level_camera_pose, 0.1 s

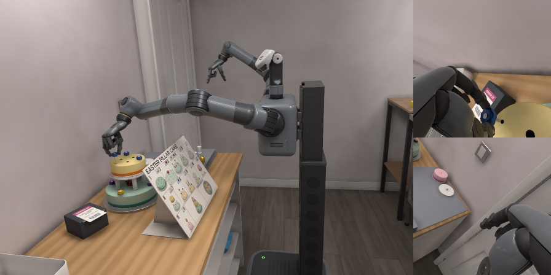R 43 237 2081, 1 100 0, -98 1 -18, 71, tips 17 -13 122, 29 104 124, 6 43 75, -13 40 66. L -434 423 1289, 8 98 -20, 76 7 65, 9, tips 16 -29 123, 25 -64 125, 6 -45 64, -14 -43 56. Base. Camera 671, -2 29 96, 100 8 0
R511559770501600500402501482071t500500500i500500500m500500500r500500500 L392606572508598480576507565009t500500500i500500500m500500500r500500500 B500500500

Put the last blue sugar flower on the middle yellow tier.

R511559770501600500402501482070t500501500i501501500 L392606572507598480576507565000t503485496i499515495
